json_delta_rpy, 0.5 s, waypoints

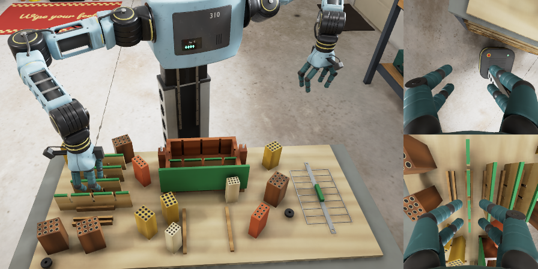R 408 -436 982, 0 1 -100, -95 31 1, 26, tips 19 -21 131, 19 21 131, -19 21 131, -19 -21 131. L 292 349 1039, 0 0 -100, 0 -100 0, 59, tips 19 38 131, 19 -38 131, -19 -38 131, -19 38 131. Base. Camera 1057 -367 1681, -69 27 -67, 36 93 0

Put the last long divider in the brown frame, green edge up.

{"right": {"position": {"x": 0.3, "y": -14.3, "z": -32.7}, "rotation": {"roll": -0.6, "pitch": -0.2, "yaw": 0.0}, "index": {"index_x": 0.0, "index_y": 0.6, "index_z": 0.2}, "middle": {"middle_x": 0.0, "middle_y": 0.8, "middle_z": 0.2}, "ring": {"ring_x": 0.0, "ring_y": -0.3, "ring_z": 0.0}}, "left": {"position": {"x": 0.3, "y": 0.3, "z": -0.3}, "grip": 0.54, "thumb": {"thumb_x": 0.0, "thumb_y": 0.2, "thumb_z": 0.0}, "index": {"index_x": 0.0, "index_y": -0.6, "index_z": 0.2}, "middle": {"middle_x": 0.0, "middle_y": -0.6, "middle_z": 0.2}, "ring": {"ring_x": 0.0, "ring_y": 0.4, "ring_z": 0.0}}, "base": {"forward": 0.1, "left": 0.1, "turn_left": 0.0}}
